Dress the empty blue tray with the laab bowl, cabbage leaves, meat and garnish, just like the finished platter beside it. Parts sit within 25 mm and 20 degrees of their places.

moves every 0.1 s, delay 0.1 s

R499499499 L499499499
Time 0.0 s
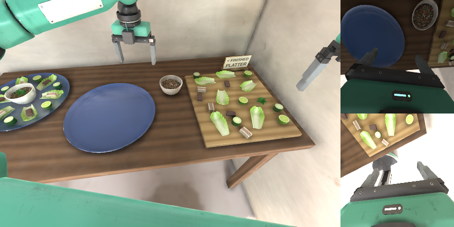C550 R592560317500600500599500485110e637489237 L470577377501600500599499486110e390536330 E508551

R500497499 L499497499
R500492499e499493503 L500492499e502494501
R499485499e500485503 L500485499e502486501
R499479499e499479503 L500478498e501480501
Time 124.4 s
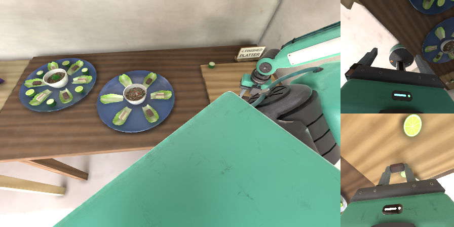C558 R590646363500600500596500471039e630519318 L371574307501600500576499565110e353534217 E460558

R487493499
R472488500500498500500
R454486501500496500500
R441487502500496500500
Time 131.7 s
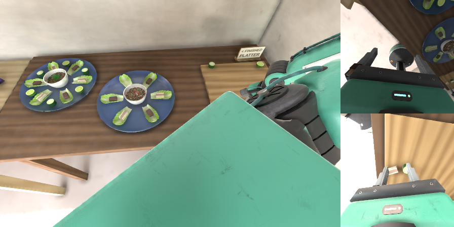C558 R589641340499600500459500591051e628507310 L371574307501600500576499565110e354534217 E460558

R516514495e502507506
R506510498
R501505498
hold
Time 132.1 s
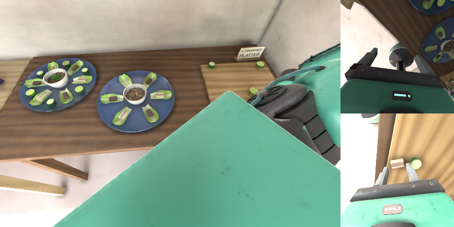C558 R598647338500600500449500586051e628508311 L371574307501600500576499565110e353534217 E460558

hold
R500499499
hold
hold
R499499499
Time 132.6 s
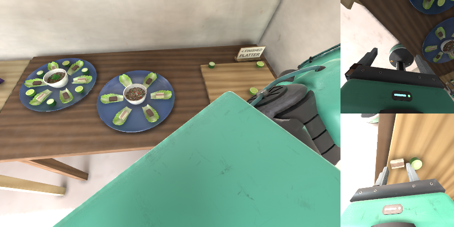C558 R598648338500600500449500586051e628509311 L371574307501600500576499565110e353534217 E460558

hold
hold
hold
R499508499
R498516499501501500500
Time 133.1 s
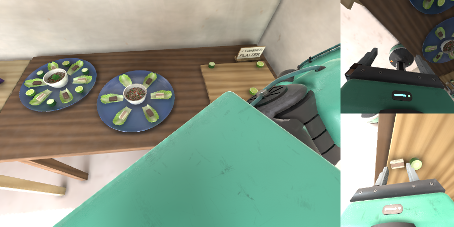C558 R598648338500600500449500586051e628509311 L371574307501600500576499565110e354534217 E460558

R499517499
R500512499
R500506499500500500500
hold
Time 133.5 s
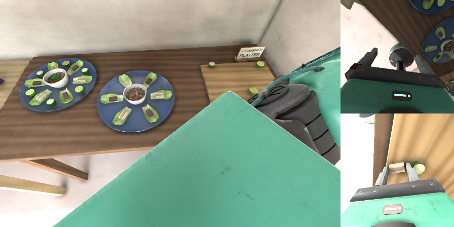C558 R597654338500600500450500587051e630515314 L371574307501600500576499565110e353534217 E460558

hold
R500499498500500500497
R500499498500500500496
R500499499500500500497
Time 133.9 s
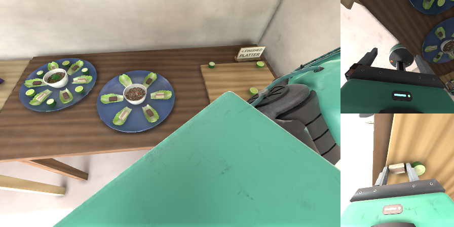C558 R597655338500600500450500587048e630516315 L371574307501600500576499565110e354534217 E460558

hold
R500499499500500500497
hold
R500499499500500500497
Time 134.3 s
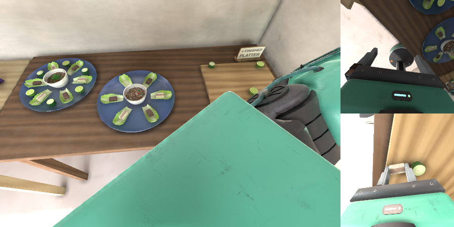C558 R597655338500600500450500587042e630515315 L371574307501600500576499565110e353534217 E460558

hold
R500497499
R500488499
R500479498e497483488
R500478498
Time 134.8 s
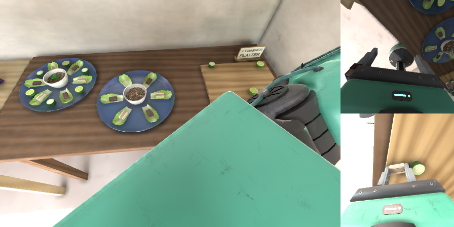C558 R597653338500600500450500587041e629514314 L371574307501600500576499565110e353534217 E460558

R499482498
R500489499
hold
hold
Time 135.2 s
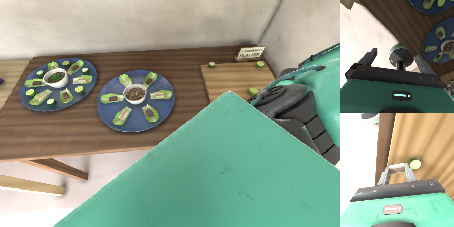C558 R597646338500600500450500587041e628507310 L371574307501600500576499565110e354534217 E460558

hold
hold
hold
R500499498
R500499497
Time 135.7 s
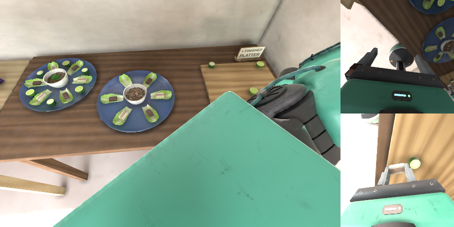C558 R597646338500600500450500587041e628507310 L371574307501600500576499565110e354534217 E460558

hold
hold
hold
R489494503
R476490508
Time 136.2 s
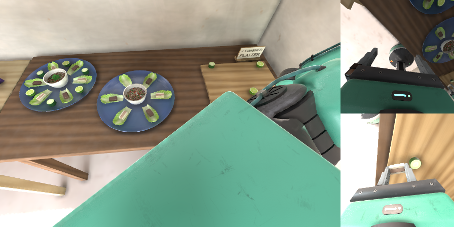C558 R597646338500600500450500587041e628507310 L371574307501600500576499565110e353534217 E460558

R460487514500499500500
R448487519e505522516
R441490522500499500500e505533525
R439493523501499500500e501542534
